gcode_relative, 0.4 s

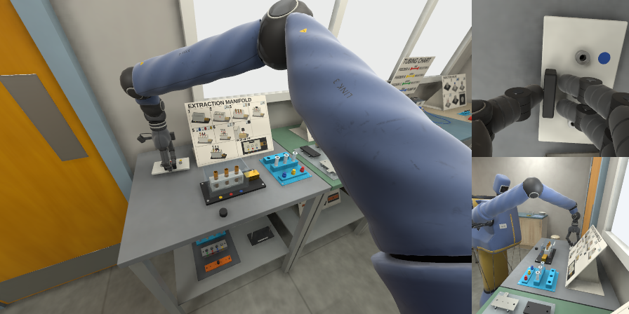R 723 281 941, 0 0 -100, 97 23 0, 14, tips 0 -19 177, 15 17 178, -15 18 178. Base. Head -1 34. Camera 145 -3 1376, 82 -2 -57, -2 -100 0

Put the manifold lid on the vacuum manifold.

G91 G1 X0.0 Y0.6 Z-0.1 A0.0 B0.0 C0.0 S0.0
M100 (thumb) 0.0 4.3 -2.1
M100 (index) 0.0 -4.6 -1.7
M100 (middle) 0.0 -4.0 -1.8
